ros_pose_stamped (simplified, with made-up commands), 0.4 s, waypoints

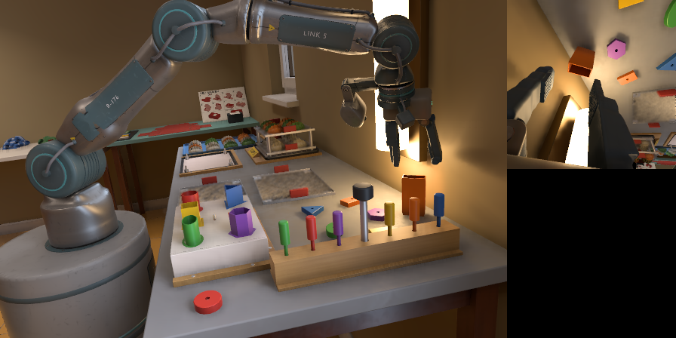R 707 -284 126, 25 24 -94, -69 72 0, 59. Base. Camera 197 -886 336, 28 92 -26, 94 -32 -11
pose: {position: {x: 0.7069, y: -0.2841, z: 0.1255}, orientation: {x: -0.366, y: 0.914, z: 0.068, w: 0.162}}
gripper: {position: 0.0593}
base: {forward: 0.0000, left: 0.0000, turn_left: 0.000}

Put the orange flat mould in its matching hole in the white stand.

pose: {position: {x: 0.7089, y: -0.2883, z: 0.0698}, orientation: {x: -0.367, y: 0.914, z: 0.066, w: 0.161}}
base: {forward: 0.0001, left: -0.0001, turn_left: 0.000}
